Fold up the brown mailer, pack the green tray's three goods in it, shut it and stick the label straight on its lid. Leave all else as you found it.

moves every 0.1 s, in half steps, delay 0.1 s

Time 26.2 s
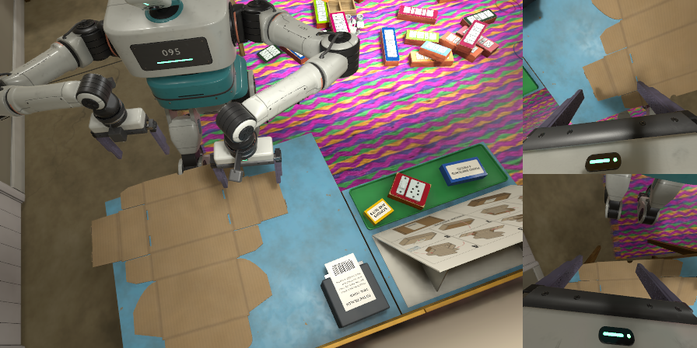C563 R398702373500600500600500505128e324646382 L477699345500600500400500495128e532642394

hold
R500496500 L500496500
R500484500e500484500 L500484500e500484500
R500468500e500466500 L500468500e500466500
R500456500e500456500 L500454500e500456500
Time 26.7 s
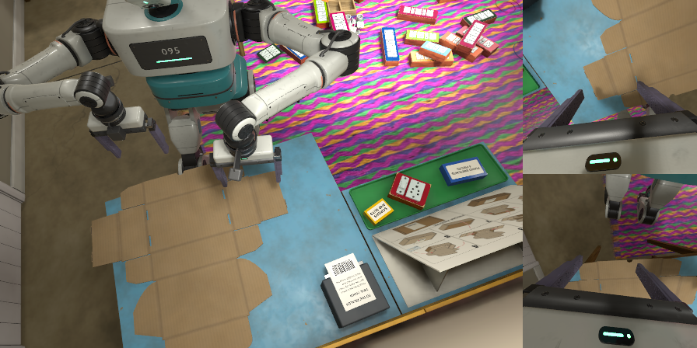C563 R398698372500600500600500505128e324642382 L477695345500600500400500495128e532638394

R500448500e500454500 L500448500e498454501
R500452500e502458499 L500454500e498458501
R500460500e500462500 L500462500e500462500
R500462500e500462500 L500462500e500462500
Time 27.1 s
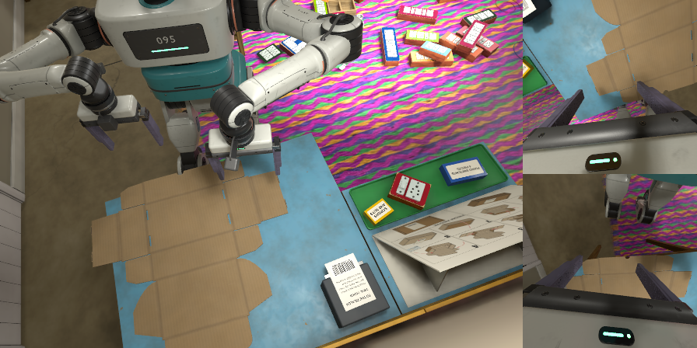C563 R398687373500600500600500505128e324633382 L477685345500600500400500495128e532629394

R500464500e500462500 L500462500e500462500
R500462500e500462500 L500462500e500462500
R500462500e500462500 L500464500e500462500
R500468500e500464500 L500468500e502464499
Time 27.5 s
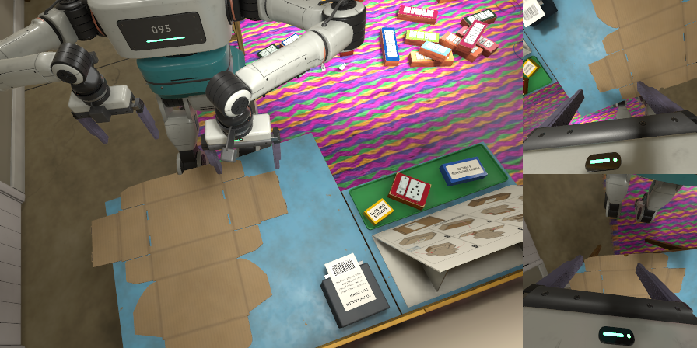C563 R398679373500600500600500505128e324624382 L477676345500600500400500495128e532620394

R500480500e499470498 L500478500e502470499
hold
hold
hold
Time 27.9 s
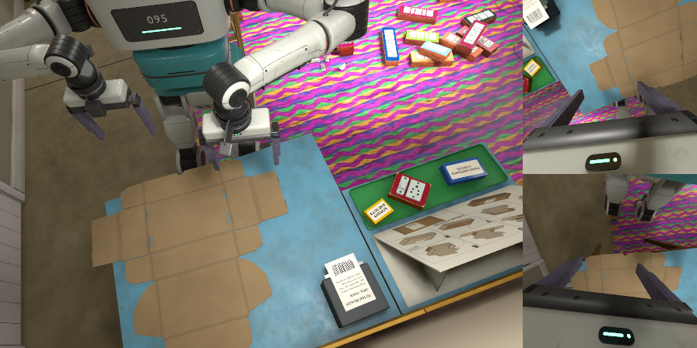C563 R398677373500600500600500505128e324621382 L477674345500600500400500495128e532617394

hold
hold
B502500503
B509500515
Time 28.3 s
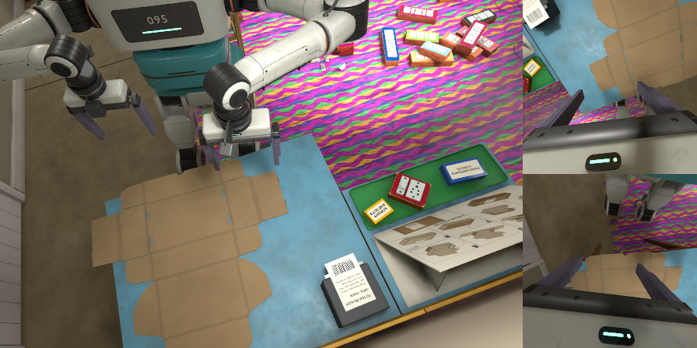C563 R398676372500600500600500505128e324621382 L477673345500600500400500495128e533617394

B520501532
R503500498 L503502498 B530501548
B536502557
R502500499 B536502559
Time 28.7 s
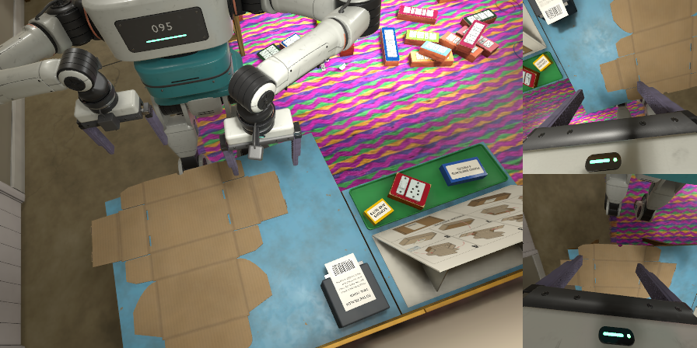C563 R412676358500600500598500518128e337621358 L494673341500600500402500482128e542617397

L501500502 B532501552
B524501538
B512501520
L496498500
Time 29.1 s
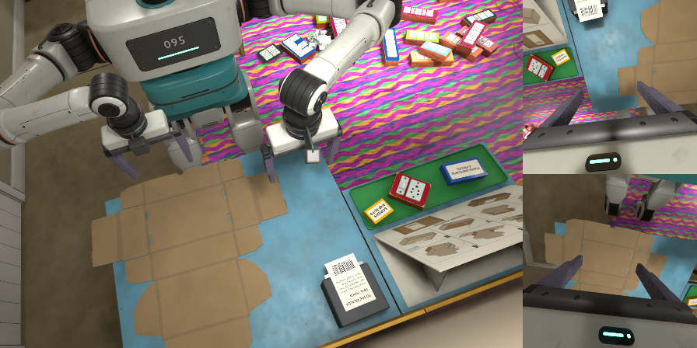C563 R426676346500600500595500530128e352621337 L509674339500600500405500470128e550617402

hold
hold
hold
hold
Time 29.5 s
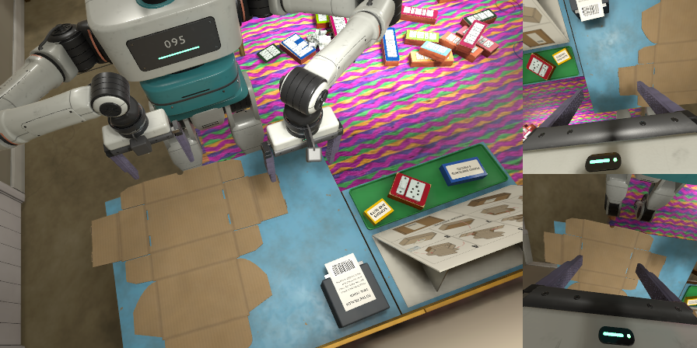C563 R425676347500600500595500530128e351621338 L508674340500600500405500470128e550617401

hold
R497502499500502500460 L497502499500500500460
R488510493503512498460 L488512500497500499460
R475522487507524496460 L474524500496500498460
R461532480513538494500 L458536501494500499500
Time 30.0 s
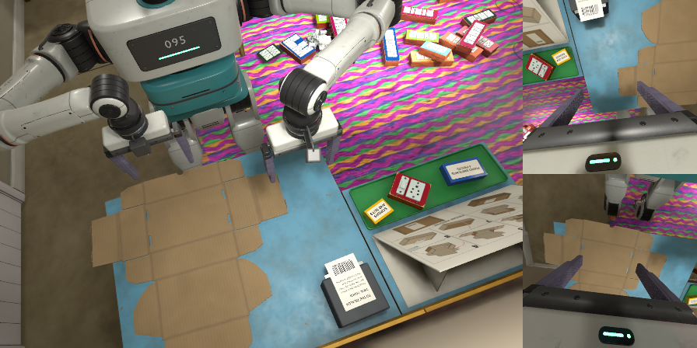C563 R424678346501600502597498524119e347623339 L507675340500600499405500470128e550617401

R452540476516548492460 L445544500492500498460
R448544474516552492460 L438552499491500496460
R447546472516554492460 L433556500489500498460
R447546470516554492460 L432558501489500498460
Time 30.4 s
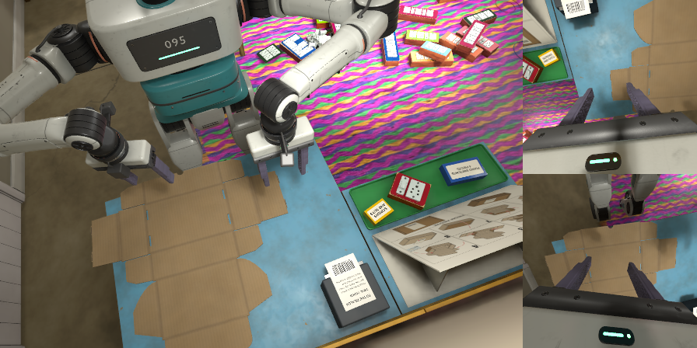C563 R412688340511599513598491482055e331631346 L493687339503600491405500470049e546621395

R447546470516554492460 L432560501489500498460
R447544470516554492463 L432558501489500498471
R447544470515554490500 L432558501489500498500e462512463
R447544470515554490500 L432558501489500498500
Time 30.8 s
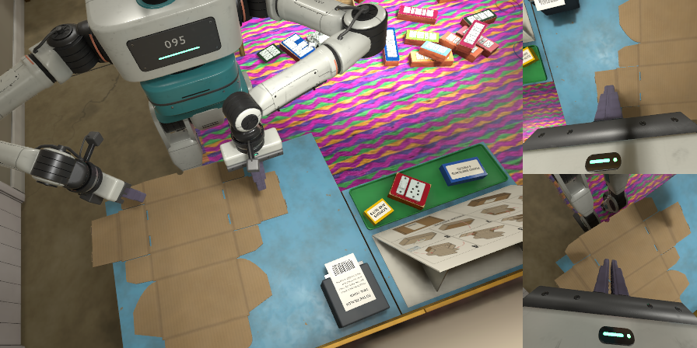C563 R401697334523596518584490447000e318637357 L479699340505599484405500470000e539624387

R447544470516554492500 L433556500490500499500
R448546467516554492500 L441552500492502498500
R448544467516554492500 L452546500492502498500
R453538471515548493500 L467546500494500499500
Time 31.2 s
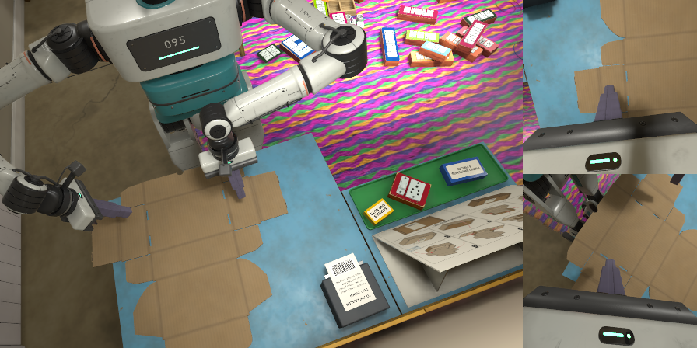C563 R390707327537591518554494416000e310640367 L466711340507597477404500470000e529629379

R463536476511538495500 L481546500
R478546483507526496500 L493546500498500501500
R487554491503514498500 L497542499
R493552497 L500534500
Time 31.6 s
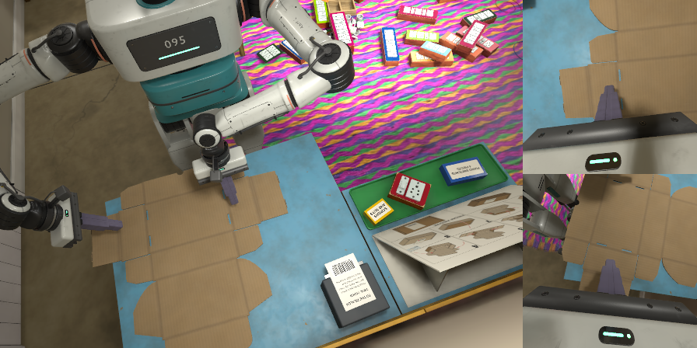C563 R383717322545588515531500405000e308641370 L462721340508597475405500470000e525635377

R499544498500502500500 L500524500
R500536500 L500522500
R500528500e503498493 L502518499
R500514500 L502510499
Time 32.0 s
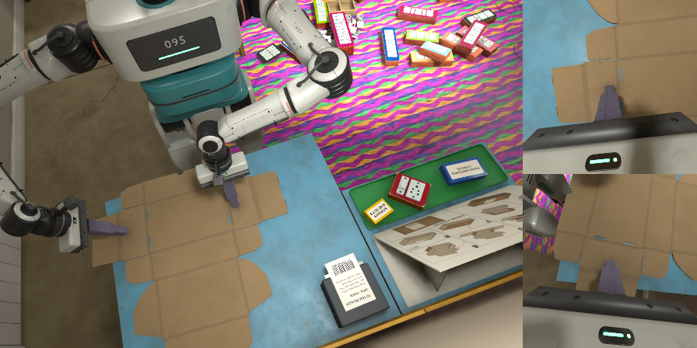C563 R382726322545588514529501404000e309642369 L462727340508597475405500470000e525638377

hold
L500508500
hold
R502508499 L503508501
R506508501500498500500 L507508503
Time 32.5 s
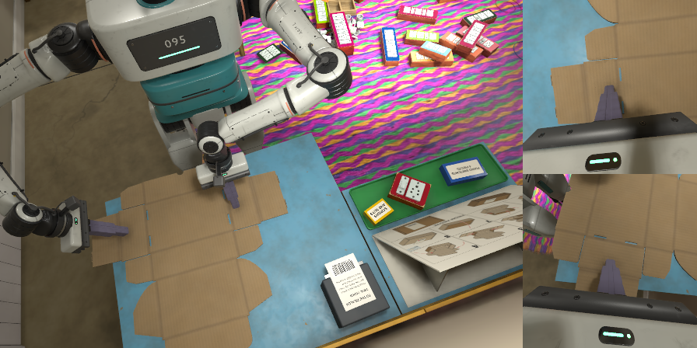C563 R382726322545588514529500404000e309642369 L462727340507596475404499470000e525638377

R512508504 L512506507502498499500
R524508508 L523506514
R535508513 L533508519
R545508519 L544508524
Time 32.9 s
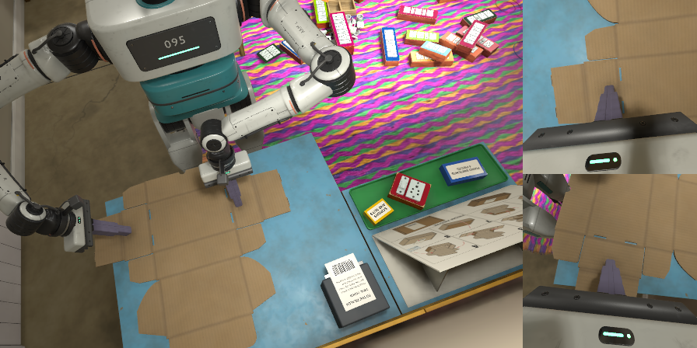C563 R386726323545588514530500405000e310642368 L465727342507596475405499470000e529637379

R553508523 L552508529
R558508524 L557508533
R562508527 L559508533
R563508528 L562508534
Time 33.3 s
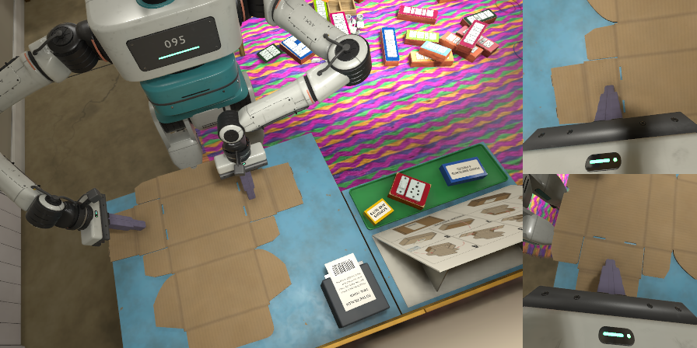C563 R397726327545588514530500405000e312644364 L476727348507596475405499470000e539636386

R564508526 L562508534
R560508523500498500500 L558508534
R556508524 L553508530
R549508521 L548508526
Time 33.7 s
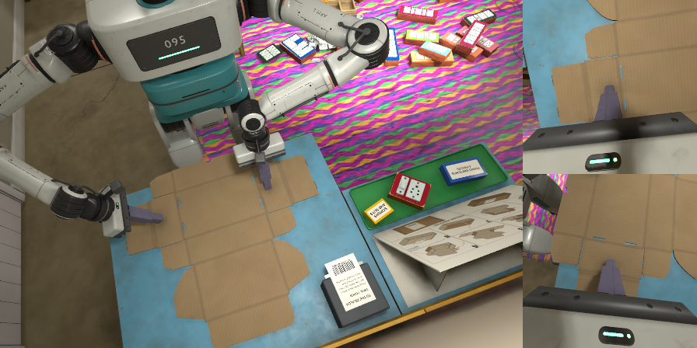C563 R409726332544589514531500405000e317645358 L488726354507596474405499470000e549635396

R541508516 L540508522e524490530
R529508512 L528508518e515492519
R518508510 L519508511
R512508507 L512508507
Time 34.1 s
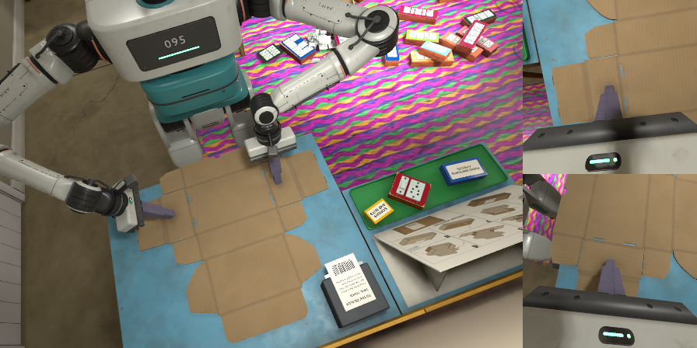C563 R416726334545588514531500405000e320646355 L494727358507596475405499470000e553634401

hold
hold
hold
R499508503 L499506503
R496508500 L497506502
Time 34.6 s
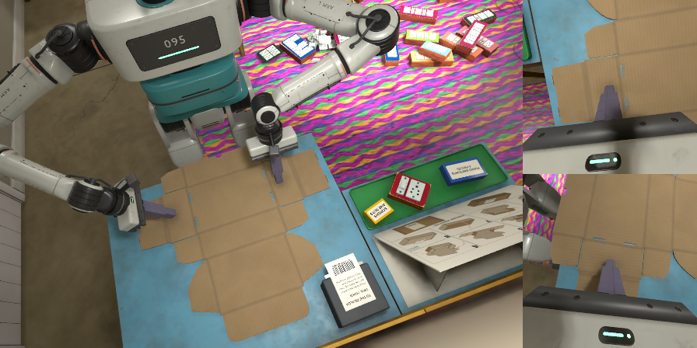C563 R416726334545588514531499405000e320646355 L494727358508596475405500470000e553634401

R490508499 L489506502
R486508497 L484506501
R485508495 L484506501
R486508497 L487508499
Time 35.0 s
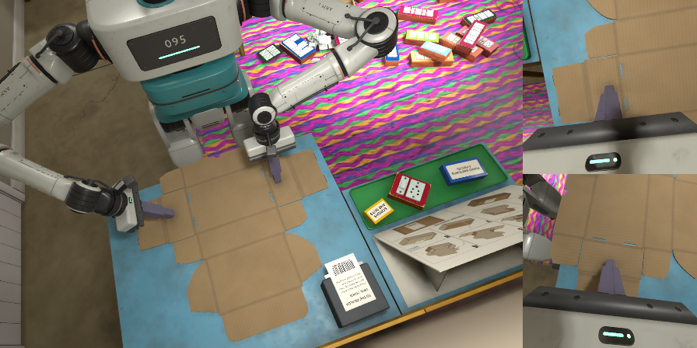C563 R414726334545588514531499405000e319646356 L492727358509596475405501469000e552634399

hold
L496506500
hold
hold
R494484499 L496484500501500502540
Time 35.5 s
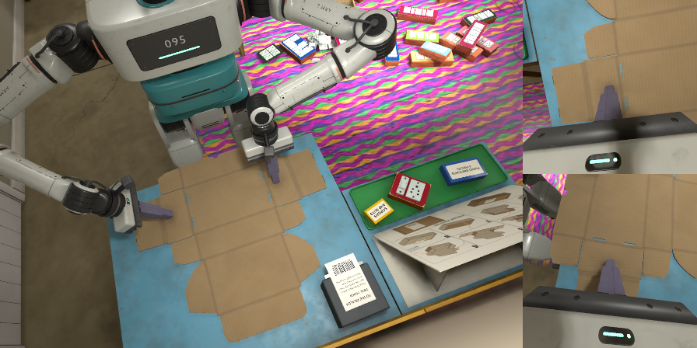C563 R414726334545588514531499405000e319646357 L491727358509597475405501469000e551634398

R495460496499498503500 L495462496501500502540
R503456486497490502500 L497456481497500499540
R505474475493480504500 L495470463497500499540
R509490454490466506500e541492460 L492484432494500499540
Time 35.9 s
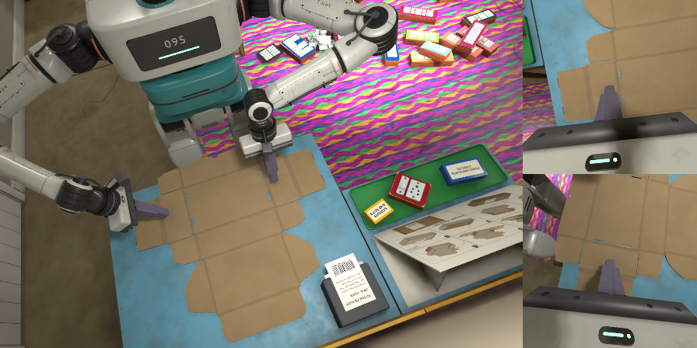C563 R414718331542589515538498408000e320644355 L490719354508596474405500469013e550630398

R511500439485454507500e554496451 L487494406493500497540
R512504430484448508500e566500448 L484498389492500498540
R513504428482444509500e570500450 L483498380492500498540
R514504425482444509500e576494451 L482498376489500498540
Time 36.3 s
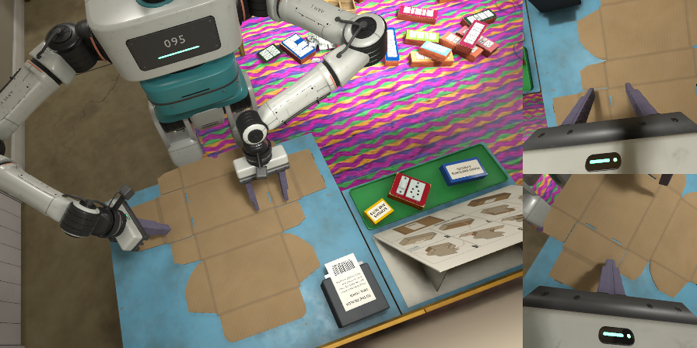C563 R416719316530593519570491429000e334643344 L487718330510595470405500469093e541630388

R513504423481444507500 L482498376489500498528
R513502423481444507500 L482494376489500498500
R513504423479444508500 L481494381489500498500e431510456
R514504422479444508500 L484500401491502496500
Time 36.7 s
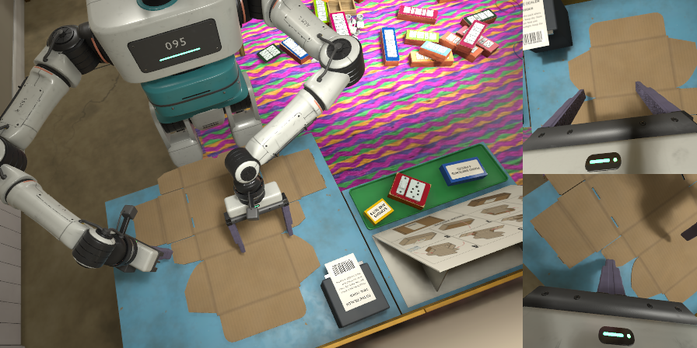C563 R419719299517597516594489467000e351642336 L483717304512592464405500469121e527634378

R514504422480444510500 L491504423492502498500
R514504422480444510500 L496520453
R514504422481444507500 L499534477
R511504431483452506500 L499540491497500499500
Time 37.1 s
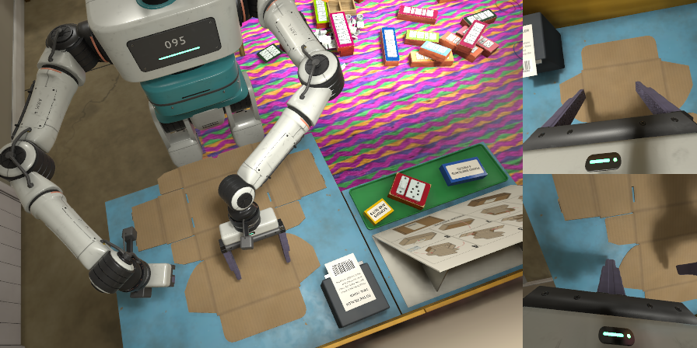C563 R423720282506600508599493510000e369642333 L482721292512591461405500470121e519638374

R510508446485462507500 L499536498
R509518466490476504500 L500534500
R508530483494488502500 L502530499
R506536491 L501524502
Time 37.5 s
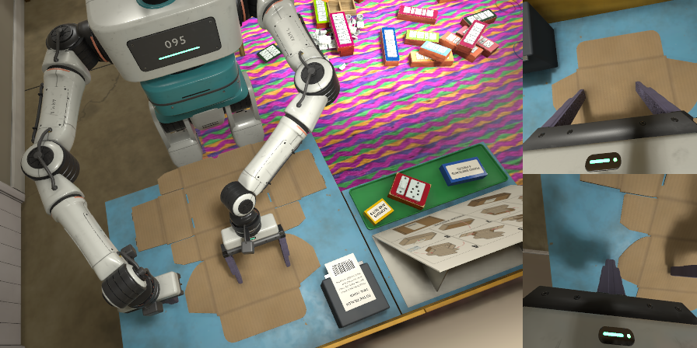C563 R425723275502600501595498530000e379644333 L482726292513590459405500470121e518641374

R507538496
R505524497
R503508498
R510504501
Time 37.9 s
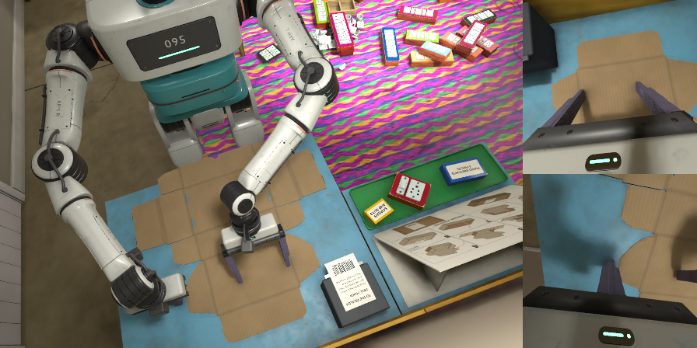C563 R426728274502600500595498530000e381647333 L482726292513590459405500470121e518641374

R519504504
R526504507
R522504505502500499500
R519502504504502488500
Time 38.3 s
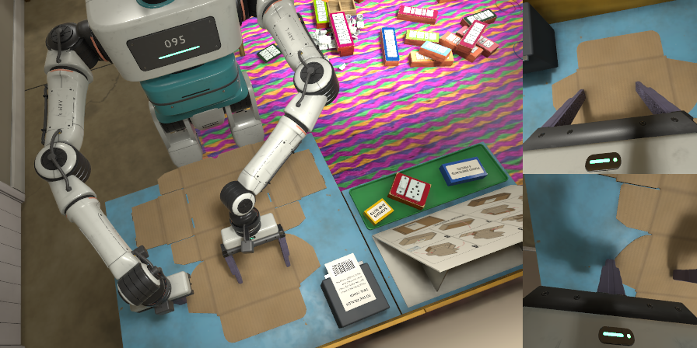C563 R428728275501600500595499530000e383647333 L482726291513590459405500470121e518641374

R518502505508506476500
R518500505511512465500
R517500504512514459500
R515500505514516458500
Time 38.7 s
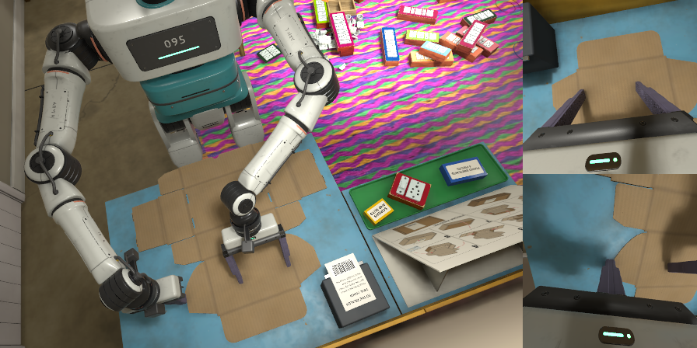C563 R429727275522597505595477522000e373649333 L482726291513590459405500469121e518641374

R517498504514518458500
R518498505514518458500
R518498505514520458500
R519496504512520459500
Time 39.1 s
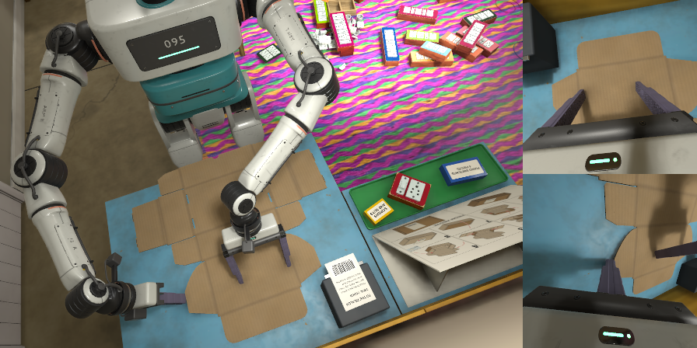C563 R429726275550586508586449505000e361655336 L482726291513590459405500469121e519641374

R519496504511520465500
R522496505509514473500
R528496506506510480500
R540490510505506485500 L495526503
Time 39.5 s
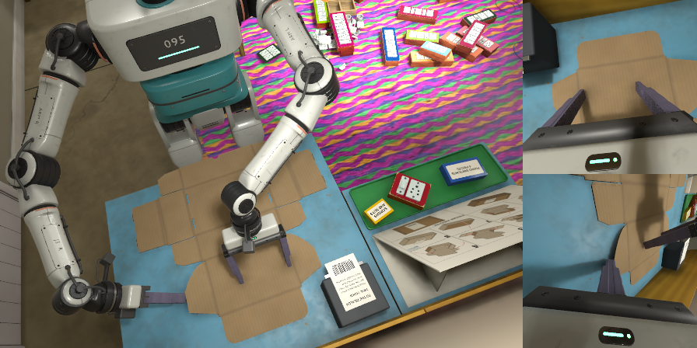C563 R430726276567574505574433493000e354661339 L483726291514590459405500469121e519641374

R547486515505504490500
R540476510
R530470507
R518478503
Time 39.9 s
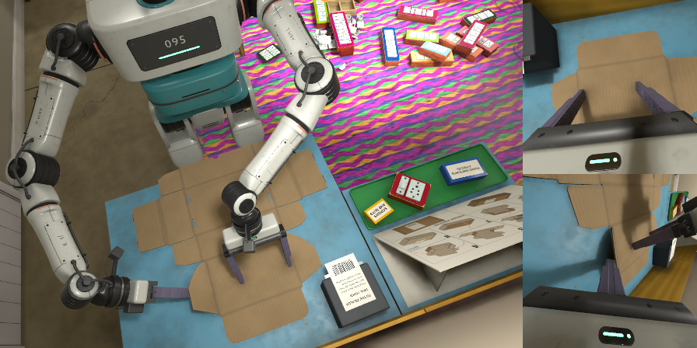C563 R438721279570571505571431490000e354660339 L483726291514590459405500469121e519641374

hold
hold
hold
R475494490
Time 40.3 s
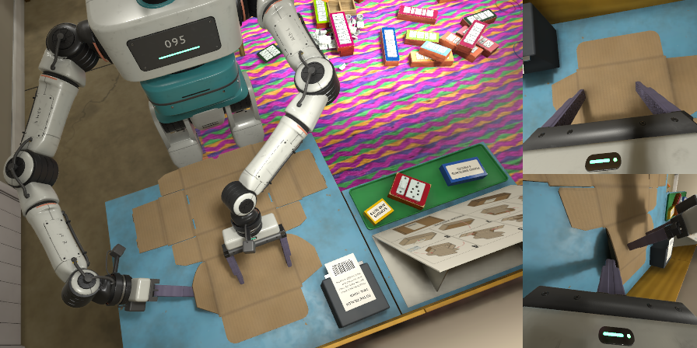C563 R439720279570571505571431490000e353660339 L483726291514590459405500469121e519641374

R449488483
R438486485504502500500
R441486500509502504500
R452482533521506508500
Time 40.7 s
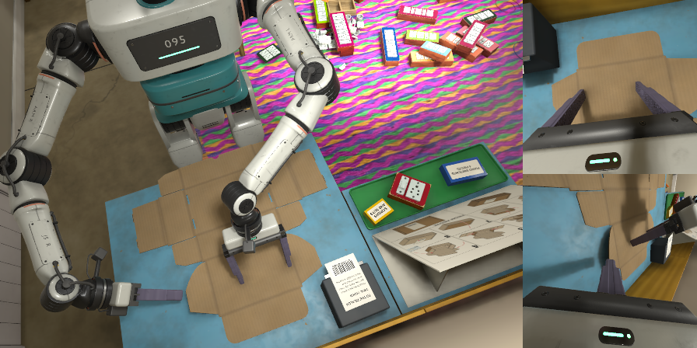C563 R427716277570571506571431487000e348658340 L483726291514590459405500469121e519641374

R462478567534510512500 L493520504
R468480594539514513500e437470521 L493500504
R475482609544518512500e432474531 L492476510
R486488623541524509500e426486545 L488464526503500501500
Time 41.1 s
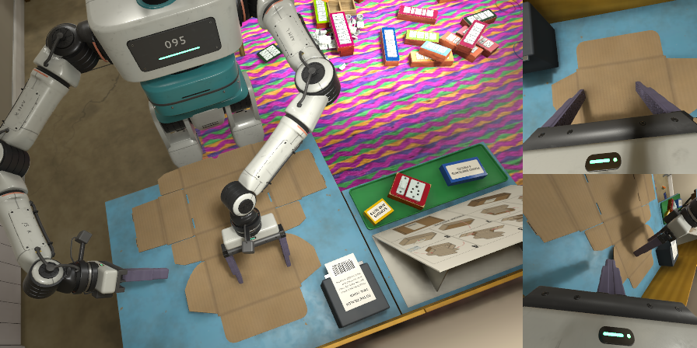C563 R420711295565574519574445462000e335652345 L482724292513591460405500470121e519640374

R496496631537528505500e425488553 L484468549503500501500
R501502632534530505500 L472482582506500501500
R503504631534532505500 L465490608508500502500
R503504631535532503500 L457492622509498504500
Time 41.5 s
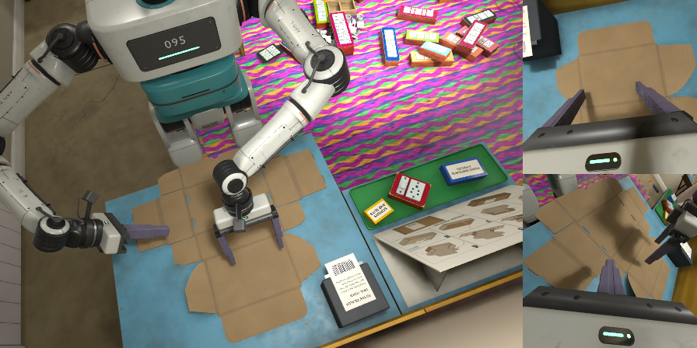C563 R419711324566572522564462433000e319649358 L476719309512592463405500470121e525634377

R502504629535532503500 L457492625509498504500
R502504629534532505500 L460494616511500502500
R505506630534532505500 L467498600511500502500
R512514626530526502500 L476510570
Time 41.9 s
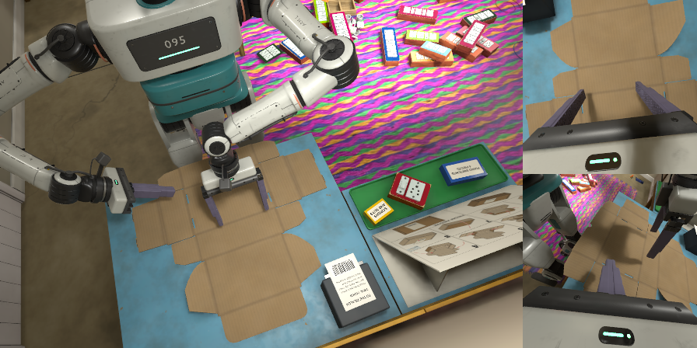C563 R420712356570568523543486411000e308646370 L466718336510595469405500469121e528631378

R520526620524520501500 L487526539
R525532610521516499500 L495538518503500501500
R526536597517512496500 L499542506
R521542570511506498500 L500540500
